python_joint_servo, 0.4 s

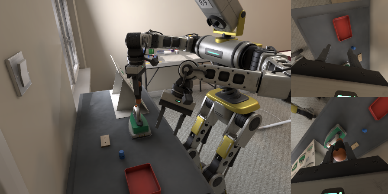R joints 100 4 -86 60 -83 99 -83, 514 5 244, 0 0 -100, 64 76 0, 33. L joints 93 55 -88 109 73 -80 -71, 507 240 191, 41 2 -91, 74 -59 32, 54. Torso joints 399. Base. Camera 783 717 574, -35 -83 -43, -91 41 -4
right.servo_j([1.748, 0.068, -1.508, 1.045, -1.450, 1.726, -1.448])
right.gripper.move(0.033)
left.servo_j([1.625, 0.968, -1.542, 1.898, 1.274, -1.393, -1.248])
left.gripper.move(0.054)
torso.move(0.399)
base.move(0.000, 0.000, 0.000)

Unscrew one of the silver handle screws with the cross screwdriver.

right.servo_j([1.733, 0.069, -1.484, 1.045, -1.476, 1.740, -2.336])
right.gripper.move(0.000)
left.servo_j([1.625, 0.967, -1.543, 1.897, 1.274, -1.393, -1.248])
